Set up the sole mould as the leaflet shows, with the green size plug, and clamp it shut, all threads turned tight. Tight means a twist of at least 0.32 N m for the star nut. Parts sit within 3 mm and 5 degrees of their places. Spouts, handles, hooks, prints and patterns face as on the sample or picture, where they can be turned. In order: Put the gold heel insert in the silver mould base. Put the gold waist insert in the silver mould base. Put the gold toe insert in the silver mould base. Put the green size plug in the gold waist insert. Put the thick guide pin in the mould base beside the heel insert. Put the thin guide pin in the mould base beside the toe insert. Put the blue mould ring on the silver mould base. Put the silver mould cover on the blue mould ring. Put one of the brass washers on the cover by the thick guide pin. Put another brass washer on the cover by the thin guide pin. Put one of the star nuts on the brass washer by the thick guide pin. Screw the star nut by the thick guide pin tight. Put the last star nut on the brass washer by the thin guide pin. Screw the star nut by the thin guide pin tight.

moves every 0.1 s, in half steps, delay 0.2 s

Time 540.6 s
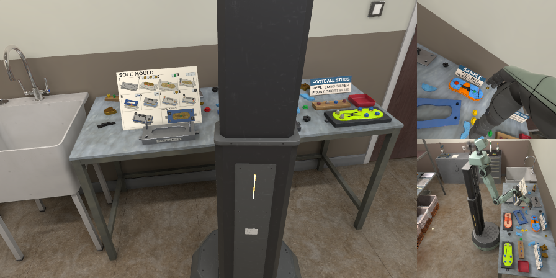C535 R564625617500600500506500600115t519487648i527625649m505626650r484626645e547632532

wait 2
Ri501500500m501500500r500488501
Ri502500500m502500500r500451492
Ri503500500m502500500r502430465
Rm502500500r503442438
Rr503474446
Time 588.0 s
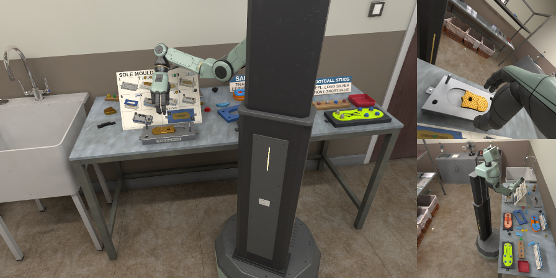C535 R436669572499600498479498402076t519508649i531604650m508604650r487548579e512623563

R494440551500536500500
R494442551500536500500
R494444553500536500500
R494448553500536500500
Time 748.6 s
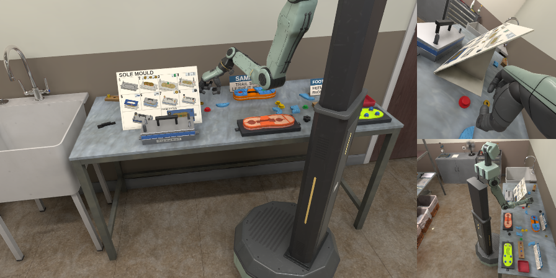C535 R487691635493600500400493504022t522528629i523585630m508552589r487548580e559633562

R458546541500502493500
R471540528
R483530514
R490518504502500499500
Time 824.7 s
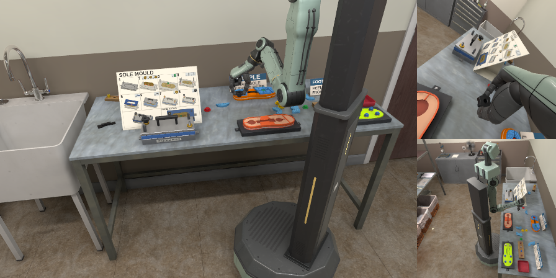C535 R525672602501600501400501500017t520530648i521579650m508554576r487552568e576640528

R414500436498462501500
R415502433498462501500
R417502432498462504500
R415500433498464504500
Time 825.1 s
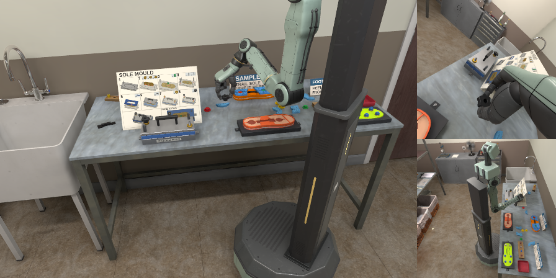C535 R506672589502600502404502471017t520530648i521579650m508554576r487552568e574640531

R414500432498464501500
R414502432498462501500
R414502432497462502500
R418502434497464502500
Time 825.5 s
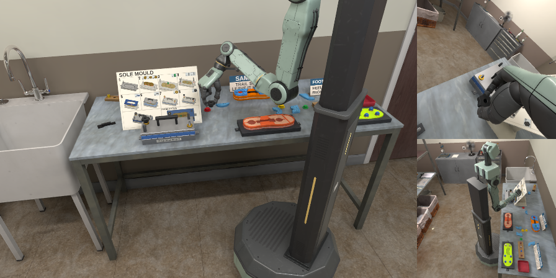C535 R488672573502600502416502446017t520530648i521579650m508554576r487552568e567639536

R424504440498466501500
R437510450498472501500
R459516469498482504500
R480516484498490504500
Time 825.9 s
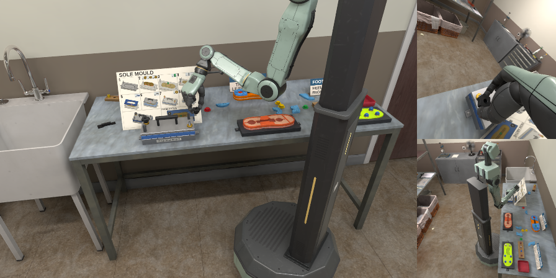C535 R471673560502600501433502426017t520530648i521579650m508554576r487552568e555637540

R494510494
hold
hold
hold
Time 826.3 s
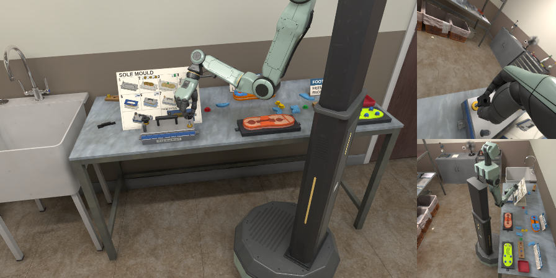C535 R467676556500600500438501421017t520530648i521579650m508554576r487552568e554636541

R497508499
R498514497502500499500
R498516497
R499516498
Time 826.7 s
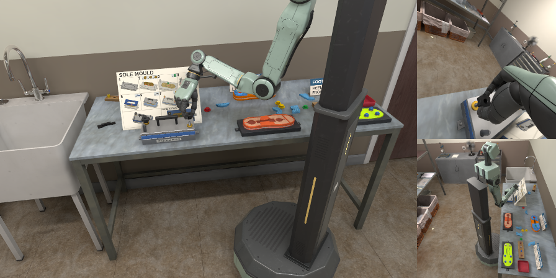C535 R466677556500600500438501421017t520530648i521579650m508554576r487552568e554637540

R500514500
R500512500
R500512500
R501512502
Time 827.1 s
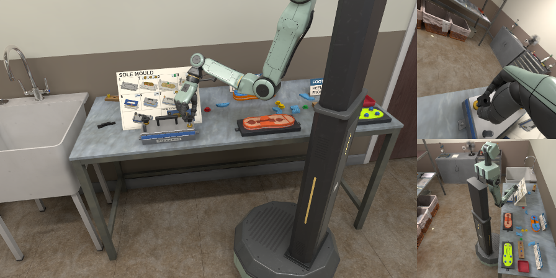C535 R466681556501600501438501421017t520530648i521579650m508554576r487552568e554637540

R501512502
R501510502500504500500
R501506502500516500500
R501502502500532500500t500511498
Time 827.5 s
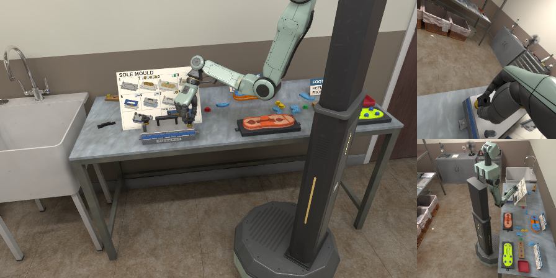C535 R466683556501600501438501422017t520531648i520580650m508554576r487552568e555637540

R501502502500548500500
R501502502500558500500
R501502502500556500500
R500502500501546502500
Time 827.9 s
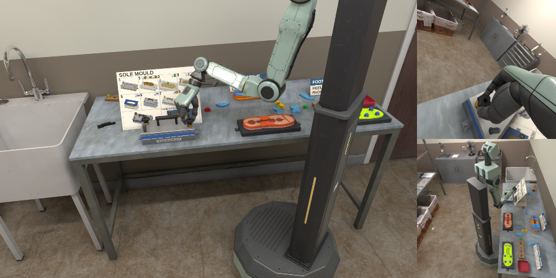C535 R466684556501600500419501441017t520531649i521580650m508554576r487552568e562639535

R500502500501526502500
R501502502500510500500
hold
hold
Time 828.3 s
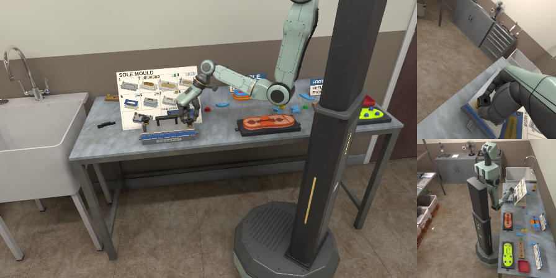C535 R466684556501600500406501466017t519531649i521580650m508554576r487552568e568640532

R500500500
hold
hold
hold
R500500500
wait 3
Rt502511497i501488497
Rt501505499i501494499
Rt500500501i501500500
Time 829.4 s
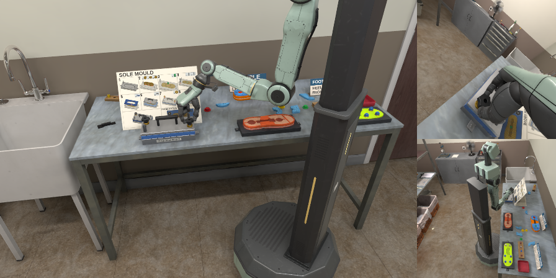C535 R466684556501600500406501466017t519531649i521580650m508554576r487552568e568640532

Rt500499500i500501500
hold
Rt500499500i500501500
Rt500499500i500501500
Rt500495500i499506500m500500501r500499501
Rt500493500i499508500m500499506r500498505
